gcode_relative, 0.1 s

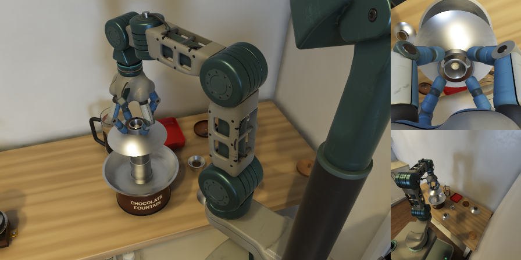R 517 136 298, 0 0 -100, 99 12 0, 54, tips 0 -36 157, 37 0 157, 0 37 157, -37 0 157. Camera -186 433 914, 62 -44 -65, -56 -83 2

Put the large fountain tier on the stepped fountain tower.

G91 G1 X0.0 Y0.3 Z-14.1 A0.0 B0.0 C0.0 S39.7
